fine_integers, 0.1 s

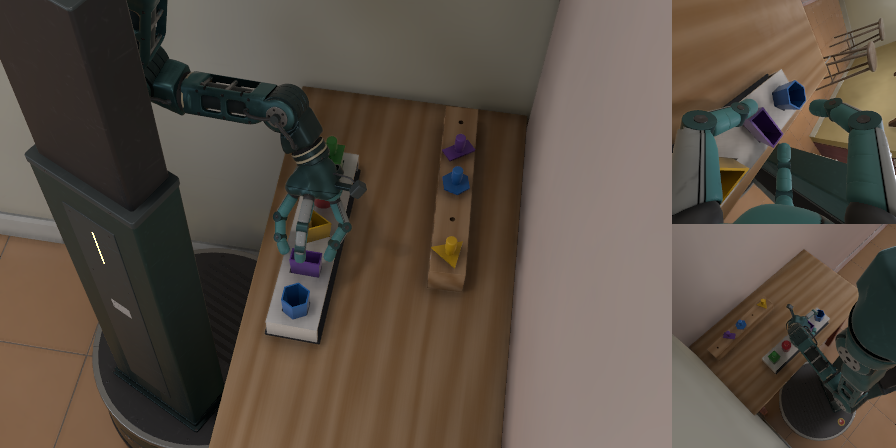R 17 -296 898, -70 -32 -64, -65 66 38, 70, tips 0 -44 153, 37 21 152, -38 22 153. Base. Camera -651 -833 2247, 46 32 -83, 58 -81 0
1716,-29559,89804,10292,-20212,-442,6989,0,-4368,15255,3664,2116,15188,-3789,2187,15254,0,0,0

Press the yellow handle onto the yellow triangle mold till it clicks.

2683,-30673,93346,10788,-19939,-181,6275,0,-3767,15255,3214,1866,15288,-3289,1937,15254,-4,0,3
